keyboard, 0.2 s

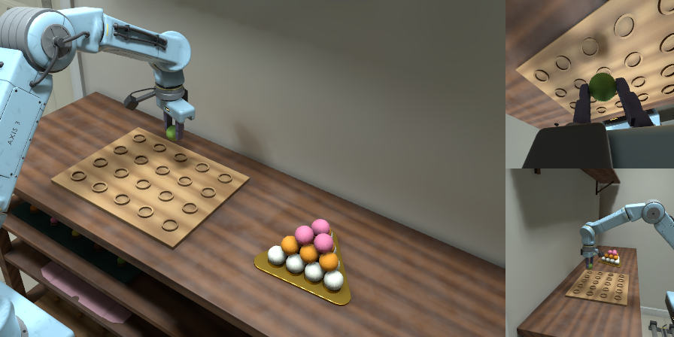R -148 644 1017, 0 100 1, 65 1 -76, 35. Base. Camera 758, 5 59 80, 100 -8 0

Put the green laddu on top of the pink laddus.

> d33 r7 s33 q2 x3
